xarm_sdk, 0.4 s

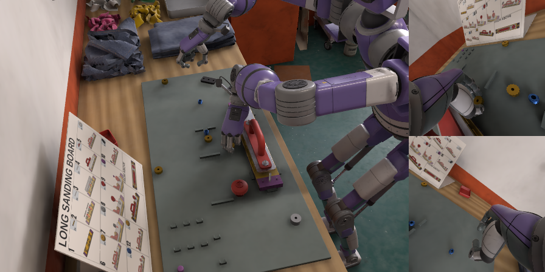R 567 -261 161, 0 0 -100, 100 0 0, 13, tips 17 27 106, 17 67 108, 6 43 74, -10 40 66. L 505 13 34, 0 0 -100, -51 -86 0, 18, tips 15 -30 124, 24 -63 125, 6 -63 125, -10 -41 58. Base. Camera 695 855 915, -9 -71 -70, -98 19 -7
right.set_servo_cartesian([567.3, -261.1, 161.4, 180.0, -0.2, 90.0])
right.set_gripper_position(114)
right.move_thumb(17.1, 27.1, 106.3)
right.move_index(17.3, 66.6, 107.9)
right.move_middle(6.2, 43.2, 74.1)
right.move_ring(-9.9, 40.1, 66.1)
left.set_servo_cartesian([505.0, 13.3, 33.6, 179.9, 0.1, -30.5])
left.set_gripper_position(156)
left.move_thumb(15.3, -30.5, 124.0)
left.move_index(23.9, -63.0, 125.0)
left.move_middle(5.6, -63.2, 124.9)
left.move_ring(-9.9, -41.4, 57.6)
base.move(0.0, 0.0, 0.0)

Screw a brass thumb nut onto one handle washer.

right.set_servo_cartesian([567.2, -261.1, 161.5, 179.9, -0.2, 90.0])
right.move_thumb(17.1, 27.4, 106.6)
right.move_index(17.2, 66.4, 107.8)
right.move_middle(6.1, 43.7, 73.5)
right.move_ring(-9.9, 40.1, 66.2)
left.set_servo_cartesian([504.9, 13.2, 55.4, 179.9, 0.1, -30.5])
left.set_gripper_position(27)
left.move_thumb(17.2, -45.7, 119.5)
left.move_index(22.5, -54.8, 122.4)
left.move_middle(6.1, -54.9, 121.3)
left.move_ring(-9.9, -42.2, 56.0)
